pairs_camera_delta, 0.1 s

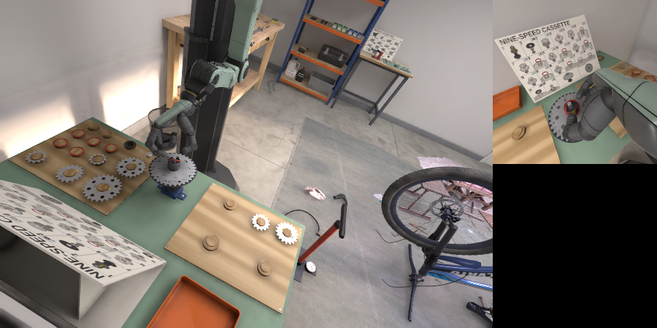R -208 -23 663, 11 98 16, -93 16 -34, 25, tips 22 26 129, 23 87 130, 8 52 89, -13 48 80. Base. Camera 637, 26 -68 -68

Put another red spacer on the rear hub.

position x=+0 y=-2 z=+1 rotation rx=-2.7 ry=+7.9 rz=+3.1 grip=-1 thumb thumb_x=+0 thumb_y=-1 thumb_z=+0 index index_x=+0 index_y=-1 index_z=+0 middle middle_x=+0 middle_y=+0 middle_z=+1 ring ring_x=+0 ring_y=+0 ring_z=+0 | base forward=+0 left=+0 turn_left=+0.0
